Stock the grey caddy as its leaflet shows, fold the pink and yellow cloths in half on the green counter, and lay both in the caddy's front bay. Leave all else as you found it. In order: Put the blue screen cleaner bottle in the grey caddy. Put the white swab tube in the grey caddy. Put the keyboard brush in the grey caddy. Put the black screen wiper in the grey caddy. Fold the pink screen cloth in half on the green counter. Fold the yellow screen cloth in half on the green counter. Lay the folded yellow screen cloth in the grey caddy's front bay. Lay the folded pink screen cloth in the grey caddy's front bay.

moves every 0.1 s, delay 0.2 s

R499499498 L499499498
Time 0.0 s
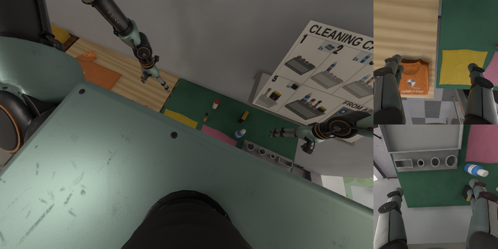C572 R619644277500600500409500542126t500425646i512574647m488574647e621512247 L456646354500600500591500458126t500575645i512426647m488426647e432513336

hold
L500499498500499499500
L501499498500498498500
L501499497500497497500
L502498496500496496500
L503498496499495494500
L503498496499494493500
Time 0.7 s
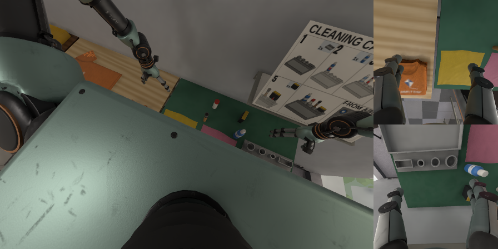C572 R619644277500600500409500542126t500425646i512574647m488574647e621512247 L456645354504600500592496461126t500575645i512426647m488426647e429513336

L504497496499493491500
L506496495499492490500
L508495496500491489500
L509495496500490488500
L510493497499488487500
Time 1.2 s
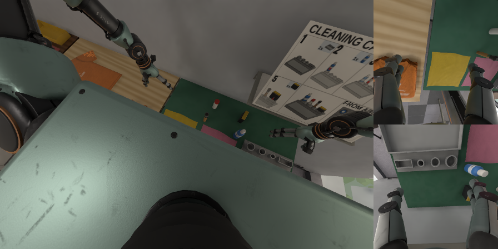C572 R619644277500600500409500542126t500425646i512574647m488574647e621512247 L460644352520598500595481474126t500575645i512426647m488426647e419515333

L511492498499487486500
L511491498500487485500
L512489500501486483500
L512487501501485483500
L513486502500484482500
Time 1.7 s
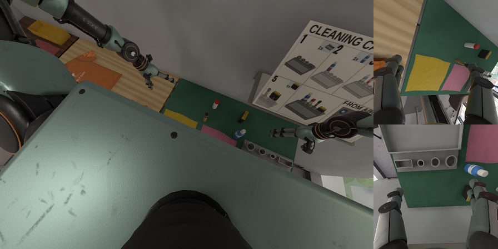C572 R619644277500600500409500542126t500425646i512574647m488574647e621512247 L467640353544590507590457495126t500575645i512426647m488426647e404521327

L513484504500483482500
L512483506500483482500
L511481507501482481500
L509481508501482481500
L507480509500481481500e473534471
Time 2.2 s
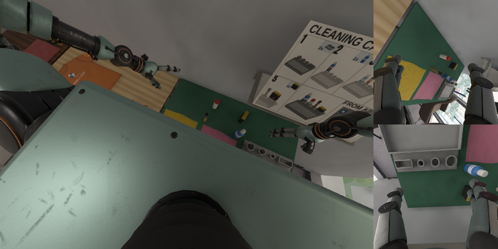C572 R619644277500600500409500542126t500425646i512574647m488574647e621512247 L474632357565572524569431520126t500575645i512426647m488426647e388532317

L506479510500480481500
L505479510499480481500
L503480510499480481500e483541469
L501482510498480481500e487544468
L500483509497481482500e491544469
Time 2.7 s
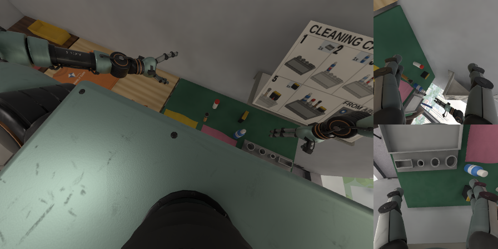C572 R619644278500600500409500542126t500425646i512574647m488574647e621512247 L478622364573549548532414539126t500575645i512426647m488426647e377550302

L500484508496481482500e496544470
L499486507496481482500e500545469
L499488506495482483500e504545470
R500499499 L498489505494482483500
L497492505492482484500
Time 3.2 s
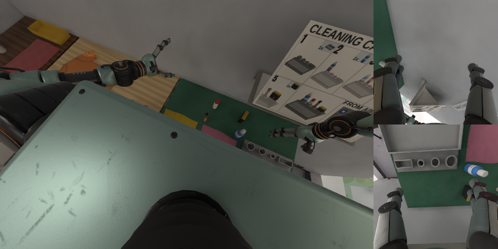C572 R619644278500600500409500542126t500425646i512574647m488574647e621512247 L478615369565531569490413549126t500575645i512426647m488426647e376572287

L495496506491482484500
L494499506490482485500
L493503505489482486500
L493506504487482487500
L493511502485482488500
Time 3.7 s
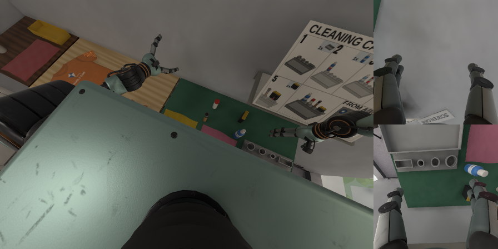C572 R619644278500600500409500542126t500425646i512574647m488574647e621512248 L475613373549528583451430552126t500575645i512426647m488426647e384592275

L495514500484483488500
L497516498484485489500
L499517495483486489500
L502518492483488490500
L505517490483489490500
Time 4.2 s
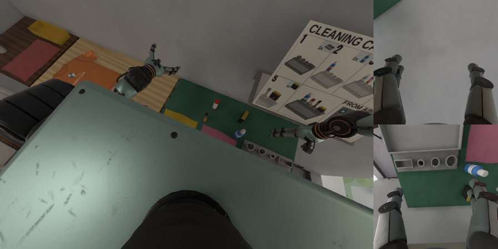C572 R619644278500600500409500542126t500425646i512574647m488574647e621512248 L473621373532543584424458550126t500575645i512426647m488426647e398607268

L507515489484491492500
L509513488485493492500
L510512487486494493500
L510510487487495494500
L510508488489497495500
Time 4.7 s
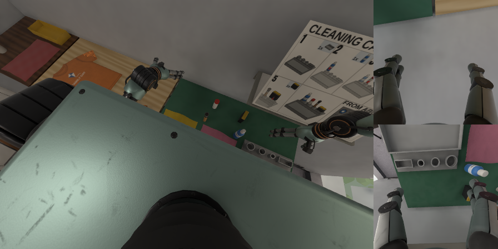C572 R619644278500600500409500542126t500425646i512574647m488574647e621512248 L477630368527561574412484545126t500575645i512426647m488426647e412616265

L510506490491498495500
L508505491492498496500
L506503493494499497500
L504501495496499498500
L502500497
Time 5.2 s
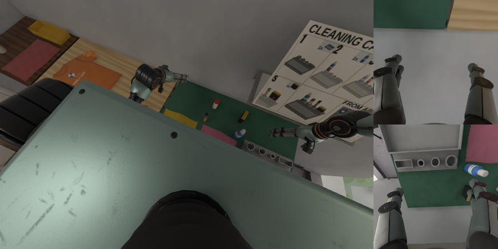C572 R619644278500600500409500542126t500425646i512574647m488574647e621512248 L482634363529570565410498543126t500575645i512426647m488426647e420620264

L500500498499500499500
hold
hold
hold
hold
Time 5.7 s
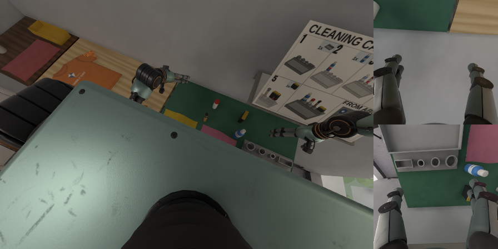C572 R619644278500600500409500542126t500425646i512574647m488574647e621512248 L482634362530571564409500542126t500575645i512426647m488426647e421620264

hold
L499499498
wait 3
B497501503
B488505511
B475510524
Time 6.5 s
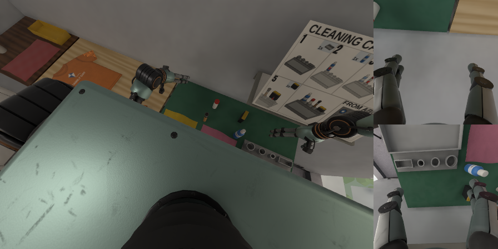C572 R619644278500600500409500542126t500425646i512574647m488574647e621512248 L482634362530571564409500542126t500575645i512426647m488426647e420620264

B462514536
B451518546
L493497496 B443520553
B440521556
B439521557
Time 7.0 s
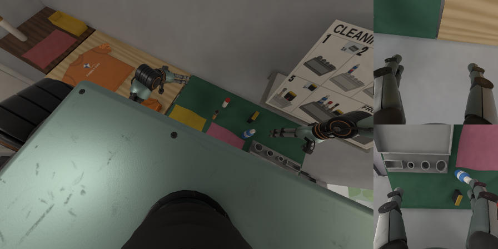C572 R618644277500600500409500542126t500425646i512574647m488574647e617512246 L481634361530571564409500542126t500575645i512426647m488426647e415619259

B442520554
B447518550
B457515541
B469511530
B481507518
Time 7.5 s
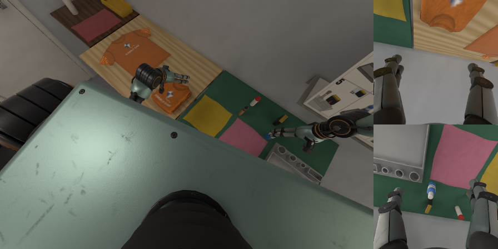C572 R620644278500600500409500542126t500425646i512574647m488574647e620512249 L483634362530571564409500542126t500575645i512426647m488426647e419620263

hold
hold
hold
hold
hold
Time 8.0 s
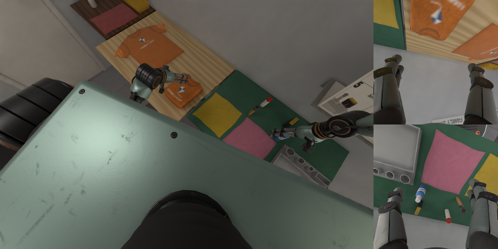C572 R619644278500600500409500542126t500425646i512574647m488574647e621512248 L482634362530571564409500542126t500575645i512426647m488426647e421620265

hold
hold
hold
hold
hold
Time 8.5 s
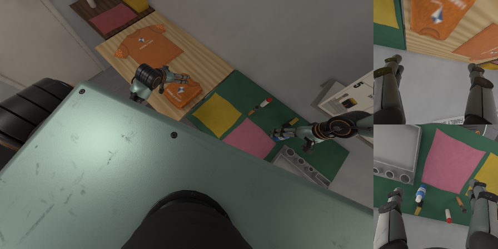C572 R619644278500600500409500542126t500425646i512574647m488574647e621512248 L482634362530571564409500542126t500575645i512426647m488426647e421620265

hold
R498499498501500501500
R496499498502500502500
R496500498503500503500
R496501499504499503500 L499499499
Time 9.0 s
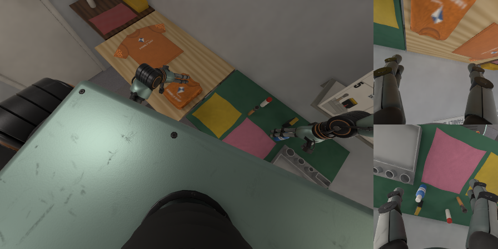C572 R619644278499600500409499542126t500425646i512574647m488574647e622512246 L482634362530571564409500542126t500575645i512426647m488426647e420620264

R496501500505499504500
R495501501507499505500
R495501501508500506500
R494501501509500506500
R494501501511500506500
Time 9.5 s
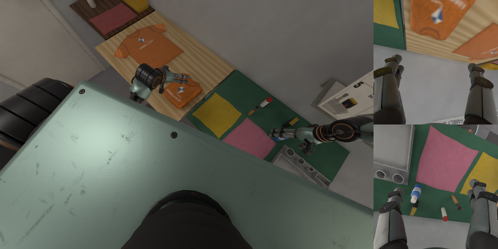C572 R617645278491599509409488541126t500425646i512574647m488574647e626515239 L482634362530571564409500542126t500575645i512426647m488426647e420620264

R494501502512499506500
R495500503513500506500
R496499504514500505500
R497498504516501504500
R498497505517502503500
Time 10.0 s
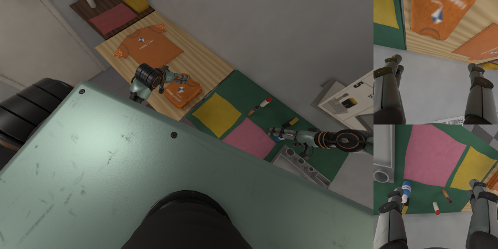C572 R614646281481594529412471536126t500425646i512574647m488574647e632522224 L482634362530571564409500542126t500575645i512426647m488426647e420620264

R500497505517503501500
R502496504517503500500
R504496504517505499500
R506496503517506497500
R508496501516507495500e494531459
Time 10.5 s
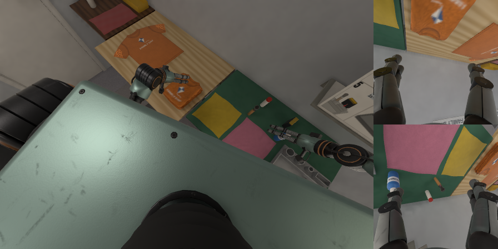C572 R615645284480581555414458529126t500425646i512574647m488574647e634534204 L482634362530571564409500542126t500575645i512426647m488426647e420620264

R509497499515508494500e490533457
R511497497515510493500e487536457
R511499495513510492500e484536459
R511500493510511492500e481534464
R511502491509512491500e478534466
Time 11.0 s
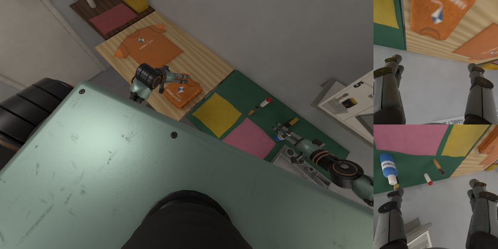C572 R620643286493565575414458529126t500425646i512574647m488574647e631547188 L482634362530571564409500542126t500575645i512426647m488426647e420620264

R511503489507512491500e476533469
R510505487505512491500e473533471
R508506485502512492500e472531475
R506508484501512493500e471530478
R504510484499512494500
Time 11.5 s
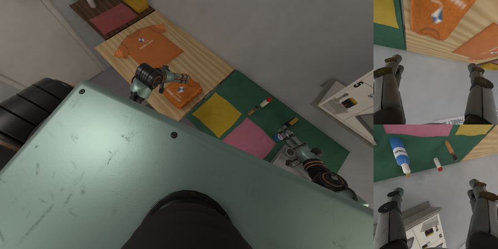C572 R627645281521553582416466543126t500425646i512574647m488574647e617567168 L482634362530571564409500542126t500575645i512426647m488426647e420620265

R502511484498511495500
R500511484497511496500
R498512484496510496500
R497512485495509497500
R495511486495508498500
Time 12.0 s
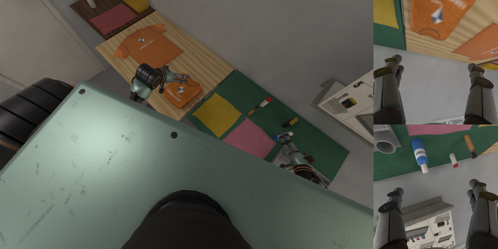C572 R630651272542552574424475560126t500425646i512574647m488574647e602581160 L482634362530571564409500542126t500575645i512426647m488426647e420620265

R494510488496506499500
R494510489496506500500
R494509490496505500500
R494508492496504500500
R494507493496503500500
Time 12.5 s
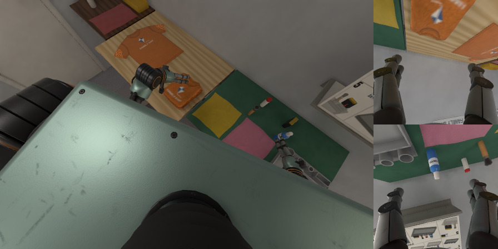C572 R628657266552556564432483571126t500425646i512574647m488574647e590590157 L482634362530571564409500542126t500575645i512426647m488426647e420620265

R495505495497502500500
R496503496498502501500
R498502497
hold
hold
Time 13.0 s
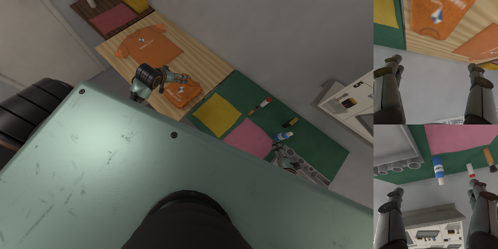C572 R626660263555560559435486575126t500425646i512574647m488574647e584593157 L482634362530571564409500542126t500575645i512426647m488426647e420620265

hold
hold
hold
R499498499
hold
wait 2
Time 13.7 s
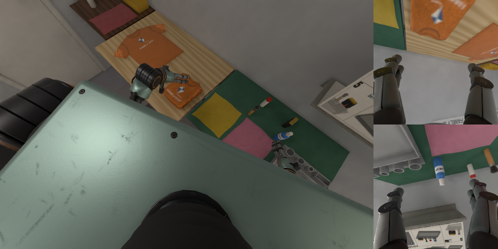C572 R626660263555560558435486575126t500425646i512574647m488574647e584593157 L482634362530571564409500542126t500575645i512426647m488426647e420620265

R504502507497499501500t500506500i500494500m500494500 L500500500t500494500i500506500m500506500
R510505516493498503500t500512500i500488500m500488500 L501500501t500488500i500512500m500512500
R519508528488497505500t500511500i500489500m500489500 L501500502t500488500i500512500m500512500
R525511535485496507500t500510499i500490499m500490499 Lt500490500i500511500m500511500
R527512540484496509500t500507500i500489500m500489500 Lt500493500i500511500m500511500
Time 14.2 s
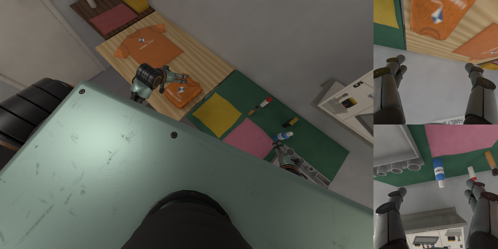C572 R630663269551567554434491575110t500435646i512563647m488563647e587598164 L483634363530571564409500542111t500565646i512437647m488437647e422620265

R525511539484495509500t500506500i500489500m500489500 Lt500495500i500511500m500511500
R518508531487496507500t500505500i500488500m500488500 Lt500495500i500511500m500511500
R512505521490497505500t500506500i500489500m500489500 Lt500494500i500511500m500511500
R505503509t500507500i500489500m500489500 Lt500493500i500511500m500511500
R501500502t500508500i500490500m500490500 Lt500492500i500511500m500511500
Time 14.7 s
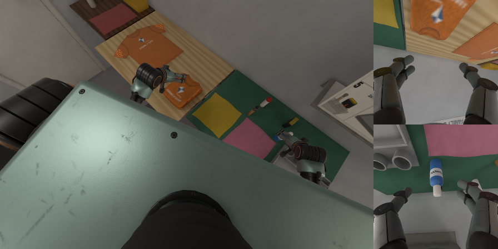C572 R641669285539584538430500571085t500445646i512547647m488547647e591612188 L482634363530571564409500542086t500555646i512452647m488452647e421620264

R500499499500500500500t500509500i500495500m500495500 Lt500491500i500511500m500511500
Rt500509500i500496500m500496500 Lt500491500i500505500m500505500
R500499499t500509500 Lt500491500i500505500m500505500
Rt500499500i500497500m500497500 Lt500491500
Rt500508499i500490499m500490499 Lt500499499
